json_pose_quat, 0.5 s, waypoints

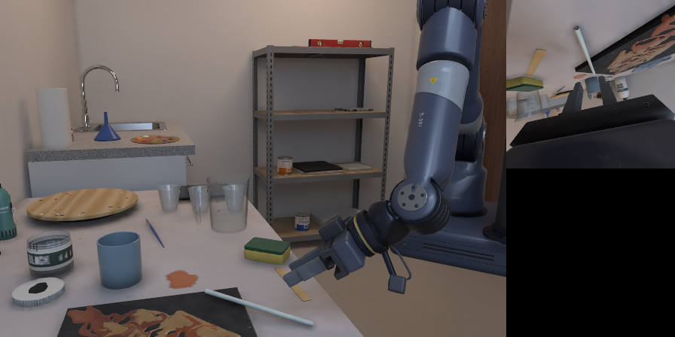R 242 471 91, 79 19 -58, -24 97 -1, 32. Camera -12 1022 390, 51 -84 -20, -86 -52 -1
{"arm": {"position": [0.242, 0.471, 0.091], "rotation": [0.453, -0.107, 0.883, 0.051], "gripper": 0.032}}

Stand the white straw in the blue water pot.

{"arm": {"position": [0.252, 0.474, 0.067], "rotation": [0.456, -0.097, 0.883, 0.052]}}
